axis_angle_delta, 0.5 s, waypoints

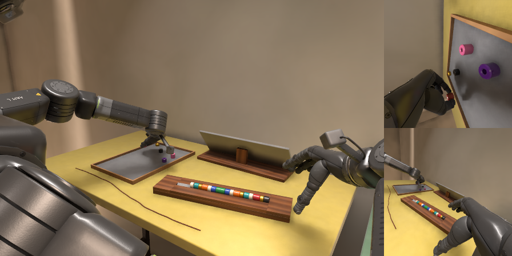R 546 -292 134, 1 58 -81, 81 47 35, 96, tips 15 -12 123, 21 106 124, 4 106 125, -13 107 122, -28 104 102. L 734 350 41, -7 79 -61, -100 -9 0, 8, tips 15 -29 124, 16 -59 125, 6 -44 74, -10 -41 66, -21 -39 59. Base. Camera -7 -450 407, 76 59 -27, 61 -79 0

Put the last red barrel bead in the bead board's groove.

right position: 0.0 0.0 0.0
left position: -4.2 -8.4 2.9; rotation: -0.98 -0.17 0.11 24.0; gripper: 0.0; thumb: 0.0 -0.4 0.0; index: 0.0 0.3 -0.1; middle: 0.0 0.0 -0.3; ring: 0.0 0.0 -0.3; little: 0.0 -0.1 -0.3
base: 0.0 0.0 0.0
